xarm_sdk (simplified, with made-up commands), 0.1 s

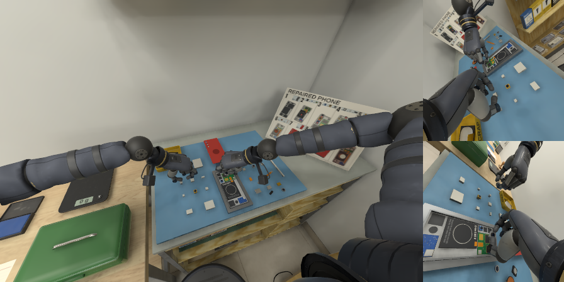R 463 -170 935, 20 7 -98, 32 94 13, 4, tips 17 33 106, 18 60 108, 6 44 67, -10 42 59, -22 40 54. L 452 9 969, 0 0 -100, -7 100 0, 4, tips 17 -33 107, 18 -61 108, 6 -43 74, -10 -41 66, -21 -39 59. Base. Camera 131 -19 1458, 71 -18 -68, -24 -97 0
right.set_servo_cartesian([463.3, -169.8, 934.7, 172.3, 9.4, 159.8])
right.set_gripper_position(34)
right.move_thumb(17.4, 32.9, 106.4)
right.move_index(18.1, 59.7, 108.0)
right.move_middle(6.5, 43.7, 66.7)
right.move_ring(-10.4, 41.6, 58.6)
right.move_little(-21.7, 40.4, 53.6)
left.set_servo_cartesian([451.8, 8.9, 968.8, 179.9, 0.0, -175.9])
left.set_gripper_position(36)
left.move_thumb(17.2, -32.9, 106.6)
left.move_index(18.0, -61.0, 107.8)
left.move_middle(5.8, -43.1, 73.7)
left.move_ring(-9.6, -40.7, 65.7)
left.move_little(-21.1, -38.7, 59.3)
base.move(0.0, 0.0, 0.0)

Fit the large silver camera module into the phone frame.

right.set_servo_cartesian([468.3, -162.3, 932.6, 171.8, 9.9, 166.2])
right.set_gripper_position(3)
right.move_thumb(17.4, 35.6, 105.2)
right.move_index(18.9, 57.3, 106.6)
right.move_middle(6.4, 43.7, 67.2)
right.move_ring(-10.6, 41.8, 58.3)
right.move_little(-21.3, 40.3, 53.6)
left.set_servo_cartesian([451.6, 8.3, 968.7, 179.9, 0.0, -175.9])
left.set_gripper_position(38)
left.move_thumb(17.1, -33.0, 106.5)
left.move_index(18.3, -60.4, 107.7)
left.move_middle(5.7, -43.2, 74.0)
left.move_ring(-9.7, -40.7, 65.8)
left.move_little(-21.7, -39.3, 59.3)
